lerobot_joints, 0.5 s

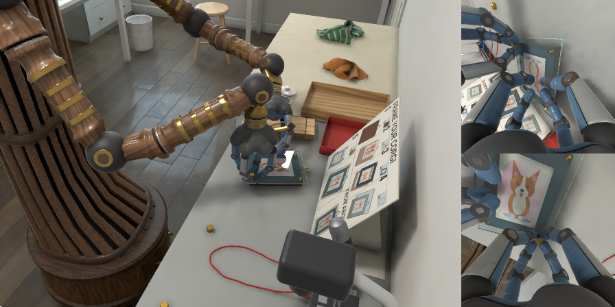R joints 24 30 -43 95 22 -115 131, 679 -161 44, 0 0 -100, -27 -96 0, 15, tips 0 -17 180, 18 0 180, 0 18 179, -17 -1 179. L joints 40 47 -84 86 78 -53 -1, 730 -41 46, 16 -73 -67, -79 31 -53, 22, tips 0 18 176, 23 0 179, 0 -24 178, -19 -2 177. Torso joints 360. Base. Camera 772 -1023 822, -14 76 -63, 98 20 2
{"right_j1.pos": 23.9, "right_j2.pos": 29.7, "right_j3.pos": -43.4, "right_j4.pos": 95.0, "right_j5.pos": 22.0, "right_j6.pos": -115.4, "right_j7.pos": 131.2, "right_grip.pos": 8, "right_thumb_x.pos": 0.0, "right_thumb_y.pos": -16.6, "right_thumb_z.pos": 179.6, "right_index_x.pos": 17.7, "right_index_y.pos": -0.5, "right_index_z.pos": 179.6, "right_middle_x.pos": -0.3, "right_middle_y.pos": 17.9, "right_middle_z.pos": 179.4, "right_ring_x.pos": -16.8, "right_ring_y.pos": -0.6, "right_ring_z.pos": 178.8, "left_j1.pos": 40.3, "left_j2.pos": 46.6, "left_j3.pos": -83.9, "left_j4.pos": 86.0, "left_j5.pos": 78.1, "left_j6.pos": -53.5, "left_j7.pos": -0.7, "left_grip.pos": 12, "left_thumb_x.pos": 0.0, "left_thumb_y.pos": 18.5, "left_thumb_z.pos": 176.1, "left_index_x.pos": 23.4, "left_index_y.pos": 0.0, "left_index_z.pos": 178.9, "left_middle_x.pos": -0.1, "left_middle_y.pos": -23.6, "left_middle_z.pos": 178.4, "left_ring_x.pos": -19.4, "left_ring_y.pos": -2.2, "left_ring_z.pos": 176.8, "t1.pos": 359.7, "forward.pos": 0.0, "left.pos": 0.0, "turn_left.pos": 0.0}

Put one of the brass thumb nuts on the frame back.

{"right_j1.pos": 29.4, "right_j2.pos": 32.8, "right_j3.pos": -52.0, "right_j4.pos": 95.0, "right_j5.pos": 27.7, "right_j6.pos": -113.5, "right_j7.pos": 97.2, "right_grip.pos": 14, "right_thumb_x.pos": 0.0, "right_thumb_y.pos": -23.1, "right_thumb_z.pos": 179.1, "right_index_x.pos": 23.6, "right_index_y.pos": -0.3, "right_index_z.pos": 179.2, "right_middle_x.pos": -0.4, "right_middle_y.pos": 24.1, "right_middle_z.pos": 179.2, "right_ring_x.pos": -22.5, "right_ring_y.pos": -0.5, "right_ring_z.pos": 179.3, "left_j1.pos": 39.8, "left_j2.pos": 46.2, "left_j3.pos": -84.1, "left_j4.pos": 84.8, "left_j5.pos": 78.1, "left_j6.pos": -53.1, "left_j7.pos": -1.3, "left_grip.pos": 22, "left_thumb_x.pos": 0.0, "left_thumb_y.pos": 38.3, "left_thumb_z.pos": 184.4, "left_index_x.pos": 23.9, "left_index_y.pos": 0.0, "left_index_z.pos": 179.2, "left_middle_x.pos": -0.1, "left_middle_y.pos": -24.0, "left_middle_z.pos": 178.6, "left_ring_x.pos": -35.1, "left_ring_y.pos": 7.2, "left_ring_z.pos": 182.9, "t1.pos": 359.3, "forward.pos": 0.0, "left.pos": 0.0, "turn_left.pos": 0.0}
